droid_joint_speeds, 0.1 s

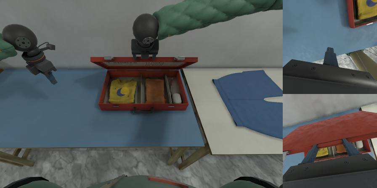R joints 112 32 -109 127 -112 76 100, 669 -12 335, 53 0 -85, 0 -100 0, 80. L joints 79 80 -77 129 -91 92 18, 562 424 271, 0 0 -100, -50 -86 0, 0. Torso joints 713. Base. Head 0 50. Camera 138 4 687, 64 0 -77, 0 -100 0

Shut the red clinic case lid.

[-0.04, -0.07, -0.16, 0.26, -0.33, 0.05, 0.39, 0.35, 0.01, 0.00, 0.01, 0.00, 0.01, 0.01, 0.00, 1.00, -0.007, 0.000, 0.000, 0.00, 0.00, 0.00]
